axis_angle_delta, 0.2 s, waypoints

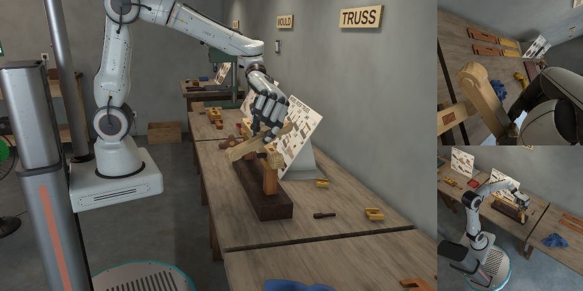R 447 -303 286, -42 -18 -89, 24 -97 9, 8, tips 22 47 176, 23 88 178, 9 64 89, -14 61 79, -31 59 72. Base. Camera -18 -1047 592, 37 86 -36, 91 -41 -2

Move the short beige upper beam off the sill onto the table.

position: -1.8 5.0 -0.2; rotation: 0.01 -0.03 1.00 6.3; gripper: 0.0; thumb: 0.2 1.7 -0.5; index: 0.2 -1.7 -0.5; middle: 0.0 0.0 0.0; ring: 0.0 0.0 0.0; little: 0.1 0.0 0.1
base: 0.0 0.0 0.0
